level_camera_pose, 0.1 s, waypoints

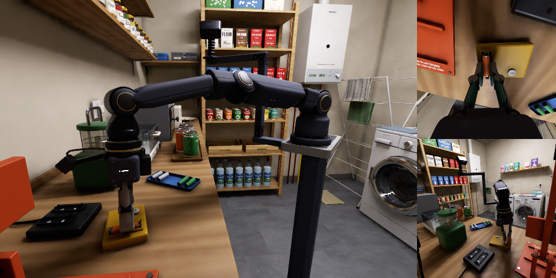R -160 245 332, -1 99 -11, -36 10 93, 12. Camera 288, 0 24 97, 100 0 0
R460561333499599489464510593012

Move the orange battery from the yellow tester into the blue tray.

R462561334498599489464510593000
